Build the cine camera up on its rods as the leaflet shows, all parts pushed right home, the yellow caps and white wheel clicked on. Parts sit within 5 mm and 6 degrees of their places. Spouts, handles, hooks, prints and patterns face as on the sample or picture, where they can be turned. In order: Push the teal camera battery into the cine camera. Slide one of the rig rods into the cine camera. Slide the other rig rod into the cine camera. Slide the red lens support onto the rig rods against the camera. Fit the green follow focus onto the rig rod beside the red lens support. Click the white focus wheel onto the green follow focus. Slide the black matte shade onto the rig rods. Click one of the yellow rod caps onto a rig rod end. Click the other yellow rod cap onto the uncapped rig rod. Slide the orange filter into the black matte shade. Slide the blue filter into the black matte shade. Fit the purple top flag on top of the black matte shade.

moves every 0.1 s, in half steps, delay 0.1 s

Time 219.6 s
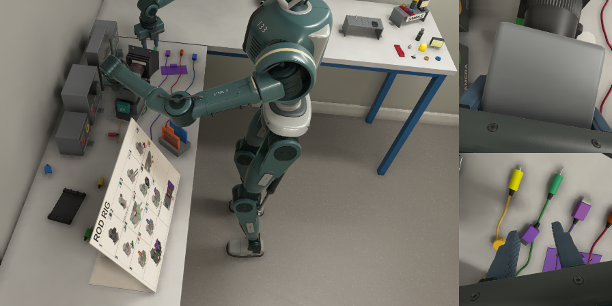C550 R451790620504599512587491548041e511717651 L437783545510590543597500477082e490728474

R492500492470562496500
R486504486470562500500e514508512
R478508472472564504500
R472510464476564506500
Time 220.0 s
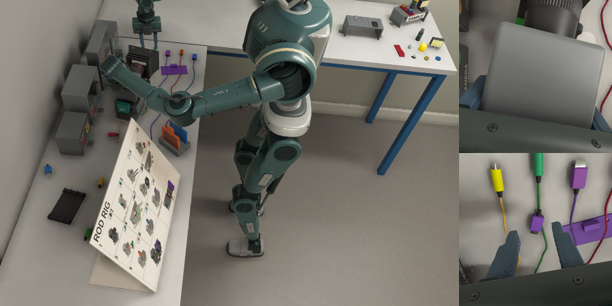C550 R449790618507599491599494512041e513719652 L437783545510590543597500477082e490728474

R470512460478560508500
R472512464482552510500
R478510474488538508500
R486508484492524506500
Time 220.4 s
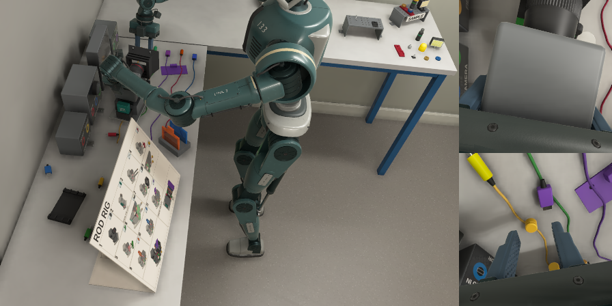C550 R444792611493597475595499469041e515722653 L437783545510590543597500477082e490728474

R492502492496512504500
R496502498
hold
hold
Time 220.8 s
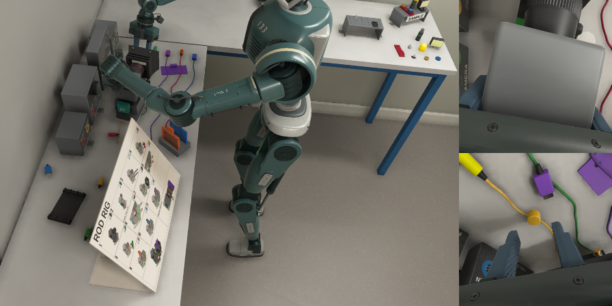C550 R442792608488595473591500459041e515724653 L437783545510590543597500477082e490728474

R498510498
R496518496
R494534492
R492542490
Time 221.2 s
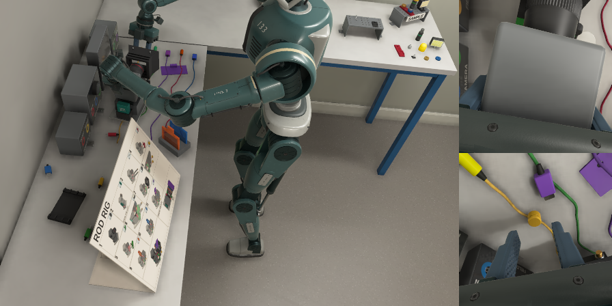C550 R442794608488595473591500459041e515724653 L437783545510590543597500477082e490728474

R494546490
R494540490e490512484
R494530494
R496516494
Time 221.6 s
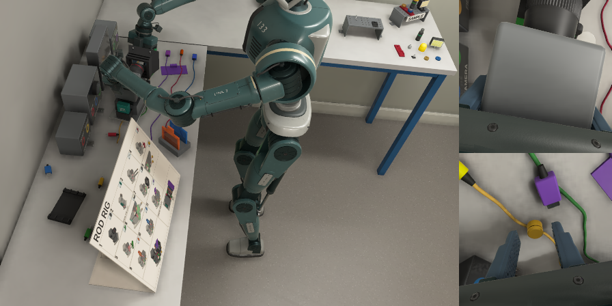C550 R441803606488596473591500459041e513728649 L437783545510590543597500477082e490728474

R498508498
hold
hold
R498500500500500500460
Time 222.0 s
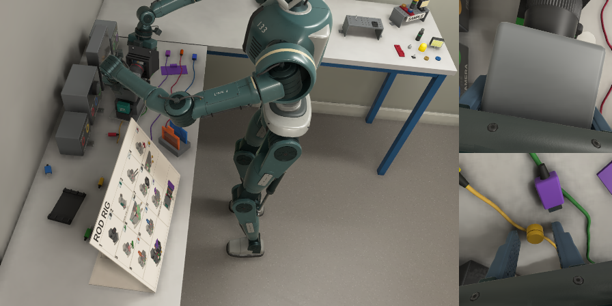C550 R440805605488595473591500459041e512729648 L437783545510590543597500477082e490728474

hold
hold
hold
R500502500
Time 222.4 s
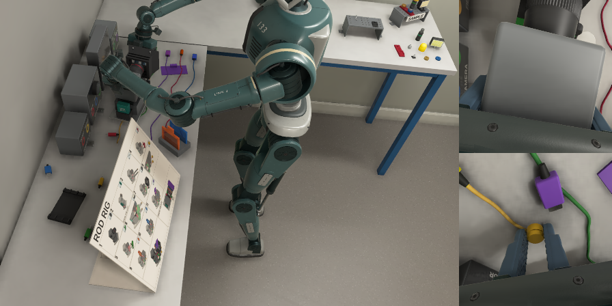C550 R440805605488595473591500459020e512729648 L437783545510590543597500477082e490728474

hold
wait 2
R498496502
R500488502500498500500
R500474504502494500500
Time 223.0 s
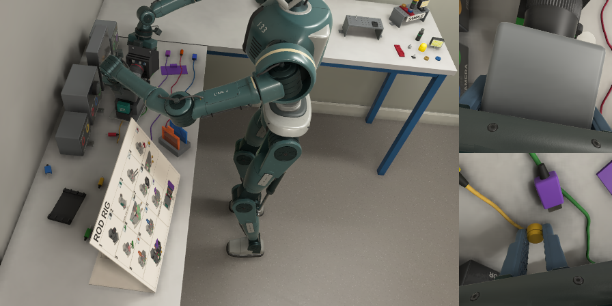C550 R440805605488596473591500459019e513729648 L437783545510590543597500477082e490728474

R504464510506488498500
R508454522514478496500
R514448532520466494500
R516446544526454496500
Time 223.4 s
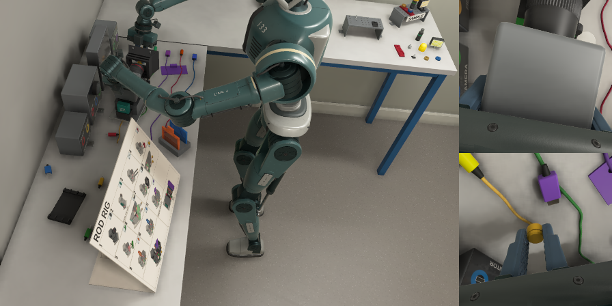C550 R441797607491597477595501468019e513725650 L437783545510590543597500477082e490728474

R518450548530446498500
R516460542532444500500e496460508
R512472530532442504500
R508488518532442508500
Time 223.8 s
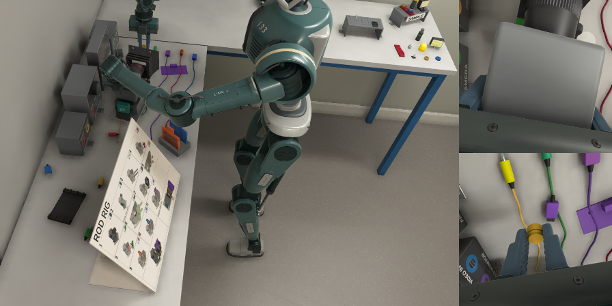C550 R445787616497600495600503504019e512717652 L437783545510590543597500477082e490728474

R506502506530442510500
R504508498528442514500
R500510496526440516500
R500510494522440520500
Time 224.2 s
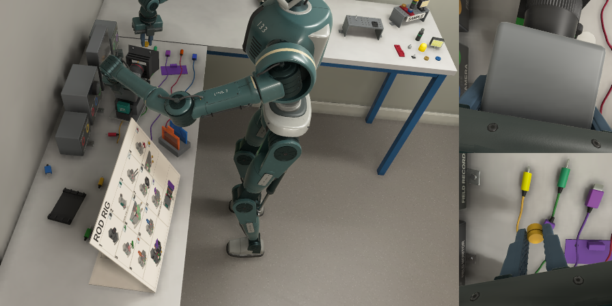C550 R446786618486598515586505551019e513714654 L437783545510590543597500477082e490728474

R500510492520442522500
R500510490518442524500
R498510490516440526500e526498524
R498510488512440528500e532496528
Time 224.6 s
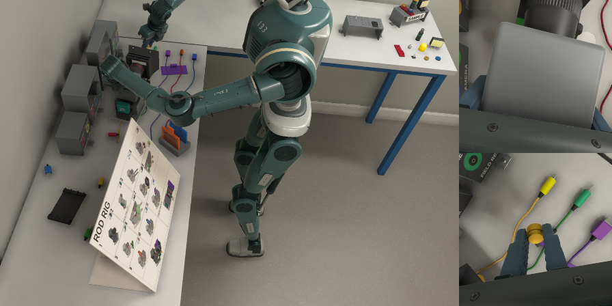C550 R447787617466592519560506580019e516714657 L437783545510590543597500477082e490728474

R498508486508440528500
R500508484506440528500
R500508482504442530500
R502506480500442530500
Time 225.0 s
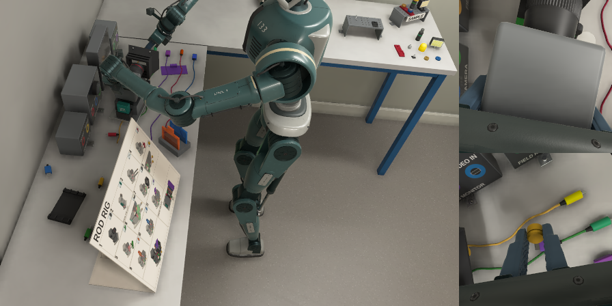C550 R447789614443582504519508598019e524714663 L437783545510590543597500477082e490728474

R504506480496440530500
R504506480492440530500
R506506478488440528500
R508504476486440526500
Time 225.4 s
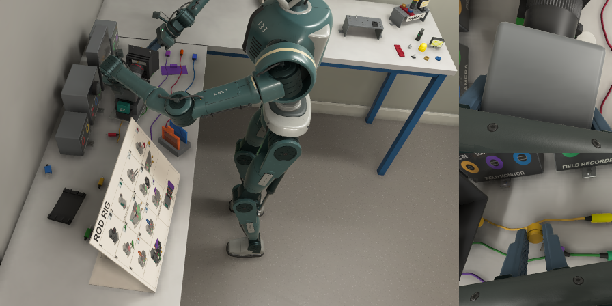C550 R448790609431568475475509596019e533716668 L437783545510590543597500477082e490728474

R510504478484440526500
R514506474482440524500
R516508470482438522500
R518512462484438522500
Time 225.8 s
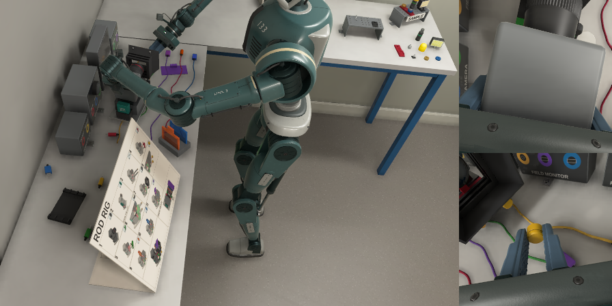C550 R450791605439551440435511575019e536719669 L437783545510590543597500477082e490728474

R520516458486438522500
R520518456488442520500
R520518460492450516500
R514512470494464512500
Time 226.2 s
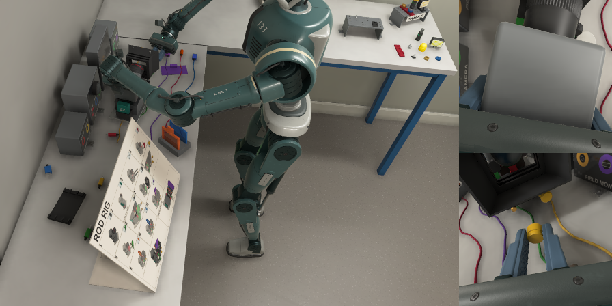C550 R455795596468534412406503535019e526728661 L437783545510590543597500477082e490728474

R510508482496478508500e476510478
R504504492498490504500
hold
hold
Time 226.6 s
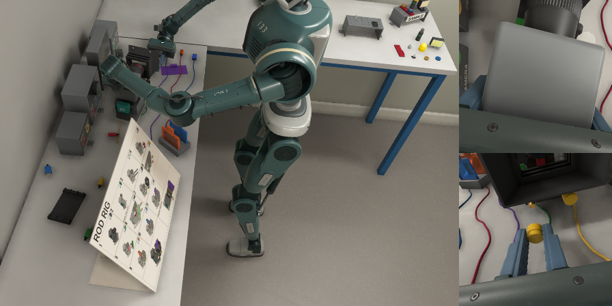C550 R457796592480531407402499521019e523730658 L437783545510590543597500477082e490728474

hold
R496500492
R494500482
R492500470
R490502462
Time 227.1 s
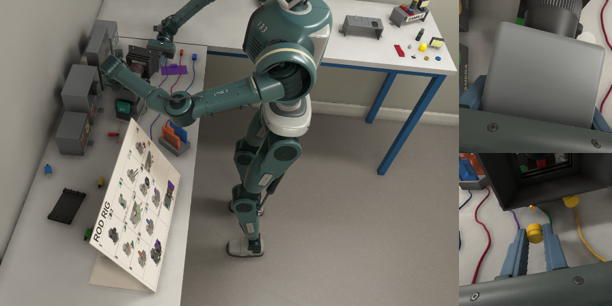C550 R457796590480531407402499521019e523730657 L437783545510590543597500477082e490728474

R490502458498498498500
R492500460
R492500470
R494500476
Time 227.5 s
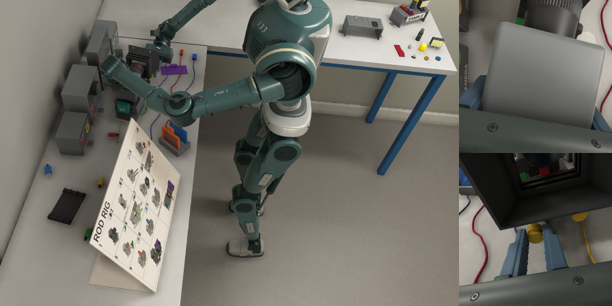C550 R455796582481530407402500520019e520732654 L437783545510590543597500477082e490728474

R494502484
R496502490
hold
hold
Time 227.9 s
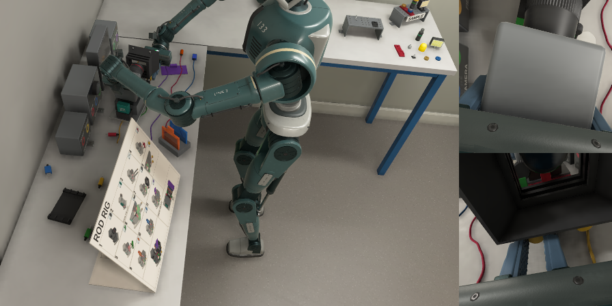C550 R454796579481531407402500520019e519732652 L437783545510590543597500477082e490728474

hold
R498500496
R498500494
R496500490
R496500488
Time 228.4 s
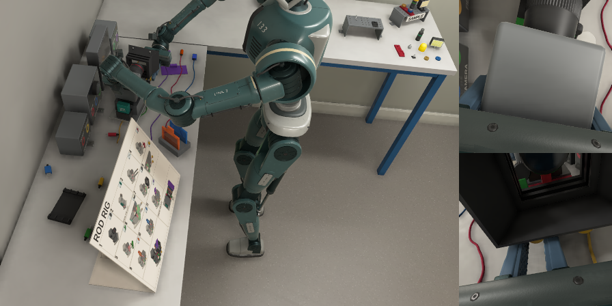C550 R454796578481531407402500520019e519732652 L437783545510590543597500477082e490728474

R496500484500500500500
R496500482
hold
hold
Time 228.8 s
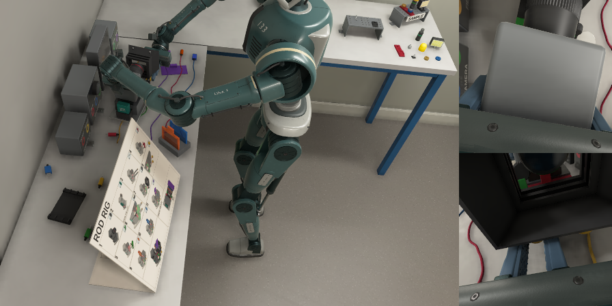C550 R454796578480531407402500521019e518732652 L437783545510590543597500477082e490728473

R498500494
R500502502500500500513
R500502502
hold
R498502502
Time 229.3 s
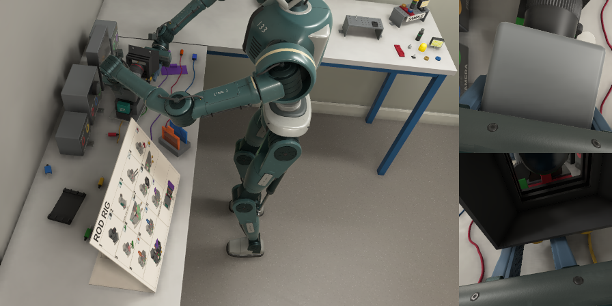C550 R454796578480531407402500521032e519732652 L437783545510590543597500477082e490728474

hold
hold
hold
Le498494498
L500512502e492476498
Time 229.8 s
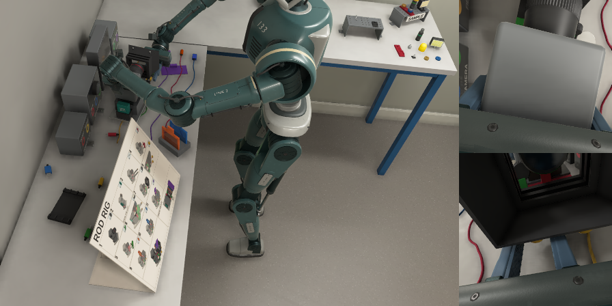C550 R454796578480531407402500521032e519732652 L437783545510590543597500477082e490727473

Le490464496
Le490462498
Le490462502
L502512504e490462506
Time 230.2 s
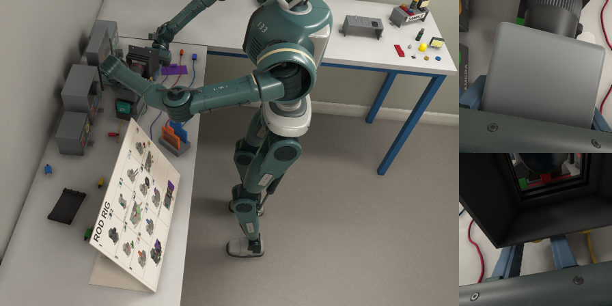C550 R454796578480531407402500521032e519732652 L437783544510590543597500477082e488721473

Le490462510
Le492462512
Le492462516
L502512506e494464518
